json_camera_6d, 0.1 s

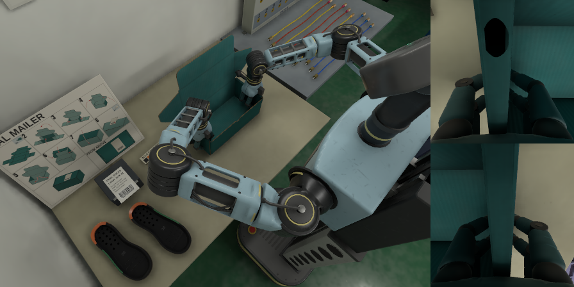R 149 -179 1096, 1 48 88, 72 -62 33, 4, tips 19 -10 131, 19 10 131, -19 10 131, -19 -10 131. L -55 -4 1005, 1 48 88, 72 -61 33, 4, tips 19 8 131, 19 -12 131, -19 -12 131, -19 8 130. Base. Camera 1722, -1 -48 -88
{"right": {"position": [0.149, -0.179, 1.096], "rotation": [-0.698, -0.628, 0.345, 0.717, -0.616, 0.328], "gripper": 0.004, "thumb": [0.019, -0.010, 0.131], "index": [0.019, 0.010, 0.131], "middle": [-0.019, 0.010, 0.131], "ring": [-0.019, -0.010, 0.131]}, "left": {"position": [-0.055, -0.004, 1.005], "rotation": [-0.697, -0.626, 0.350, 0.717, -0.614, 0.331], "gripper": 0.004, "thumb": [0.019, 0.008, 0.131], "index": [0.019, -0.012, 0.131], "middle": [-0.019, -0.012, 0.131], "ring": [-0.019, 0.008, 0.130]}, "base": [0.000, 0.000, 0.000]}

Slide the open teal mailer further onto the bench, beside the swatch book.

{"right": {"position": [0.150, -0.180, 1.096], "rotation": [-0.697, -0.630, 0.343, 0.717, -0.615, 0.328], "gripper": 0.000, "thumb": [0.019, 0.002, 0.125], "index": [0.019, -0.008, 0.122], "middle": [-0.019, -0.008, 0.122], "ring": [-0.019, 0.008, 0.121]}, "left": {"position": [-0.054, -0.005, 1.004], "rotation": [-0.696, -0.628, 0.349, 0.718, -0.618, 0.320], "gripper": 0.000, "thumb": [0.019, -0.002, 0.127], "index": [0.019, 0.009, 0.120], "middle": [-0.019, 0.007, 0.122], "ring": [-0.019, -0.010, 0.120]}, "base": [0.007, -0.001, 0.001]}
